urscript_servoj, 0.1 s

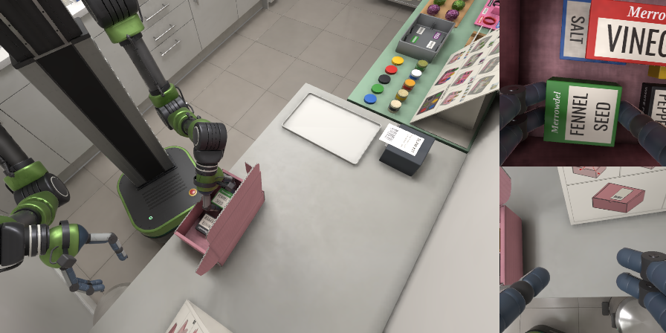R joints -1 36 105 56 -113 92, 664 -102 214, 49 22 -84, 38 -92 -2, 56, tips 0 -37 145, 12 36 146, -12 36 146. L joints 5 15 111 34 -98 118, 585 210 41, 19 9 -98, 41 -91 0, 52, tips 0 34 145, 12 -35 147, -12 -35 146. Torso joints 556. Base. Camera 961 151 844, -46 21 -87, 55 83 -9
servoj([-0.0102, 0.6198, 1.8255, 0.9745, -1.9773, 1.6117]) # right
rq_move(142) # right
set_thumb([0.000, -0.037, 0.145]) # right
set_index([0.012, 0.036, 0.146]) # right
set_middle([-0.012, 0.036, 0.146]) # right
servoj([0.0790, 0.2549, 1.9323, 0.5901, -1.7063, 2.0632]) # left
rq_move(149) # left
set_thumb([0.000, 0.034, 0.145]) # left
set_index([0.012, -0.035, 0.147]) # left
set_middle([-0.012, -0.035, 0.146]) # left
set_torso([0.556])
set_base([0.000, 0.000, 0.0000])

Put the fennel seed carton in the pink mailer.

servoj([-0.0102, 0.6199, 1.8246, 0.9744, -1.9770, 1.6112]) # right
rq_move(143) # right
set_index([0.012, 0.037, 0.146]) # right
set_middle([-0.012, 0.036, 0.147]) # right
servoj([0.0784, 0.2353, 1.9109, 0.5867, -1.6715, 2.0402]) # left
rq_move(179) # left
set_thumb([0.000, 0.021, 0.142]) # left
set_index([0.012, -0.024, 0.145]) # left
set_middle([-0.012, -0.025, 0.145]) # left
set_base([0.000, 0.000, -0.0002])
